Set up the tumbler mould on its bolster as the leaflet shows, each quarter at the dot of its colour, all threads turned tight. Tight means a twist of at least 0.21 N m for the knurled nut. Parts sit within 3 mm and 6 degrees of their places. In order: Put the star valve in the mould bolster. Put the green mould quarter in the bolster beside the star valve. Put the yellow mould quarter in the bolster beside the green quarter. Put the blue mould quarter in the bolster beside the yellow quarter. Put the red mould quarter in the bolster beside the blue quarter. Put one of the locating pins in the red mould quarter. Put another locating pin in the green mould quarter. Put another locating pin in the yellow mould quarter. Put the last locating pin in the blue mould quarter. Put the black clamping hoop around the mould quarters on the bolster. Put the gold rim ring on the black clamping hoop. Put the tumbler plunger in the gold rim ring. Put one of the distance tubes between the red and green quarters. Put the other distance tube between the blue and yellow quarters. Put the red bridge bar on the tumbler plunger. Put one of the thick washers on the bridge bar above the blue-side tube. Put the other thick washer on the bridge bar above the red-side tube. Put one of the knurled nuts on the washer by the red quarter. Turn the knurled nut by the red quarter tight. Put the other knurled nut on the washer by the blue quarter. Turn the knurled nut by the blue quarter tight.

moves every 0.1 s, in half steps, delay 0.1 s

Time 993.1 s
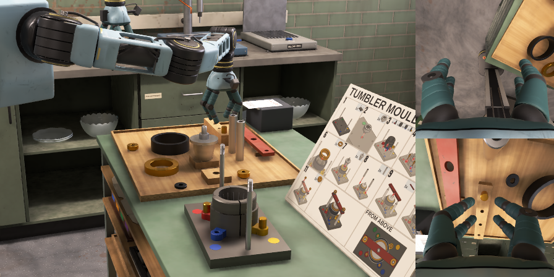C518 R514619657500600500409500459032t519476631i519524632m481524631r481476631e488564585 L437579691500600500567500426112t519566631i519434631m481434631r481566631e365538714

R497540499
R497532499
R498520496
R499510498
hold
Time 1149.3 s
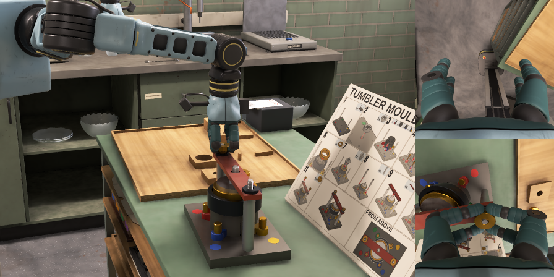C518 R511607544500600500493500600002t519492607i519509608m481509608r481492608e441536517 L430579710500600500568500426112t519566631i519434631m481434631r481566631e358538733

R496498500500518500500
R496498500500536500500e502506499
R496498500500552500500
R496498500499558498500t500506497i500491494m500491494r500509494
R496496500499556498500t500507496i500490493m500489492r500510493
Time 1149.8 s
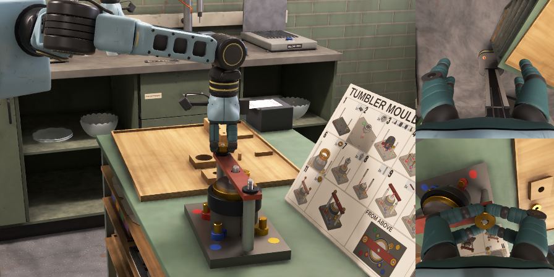C518 R511607544499600500504500600001t519491608i519509607m481509608r481492607e441537517 L430579710500600500568500426112t519566631i519434631m481434631r481566631e358538733

R496496500500550500500t500507495
R496498500500538500500i500489492r500510492
R496498500500528500500m500488491
hold
hold
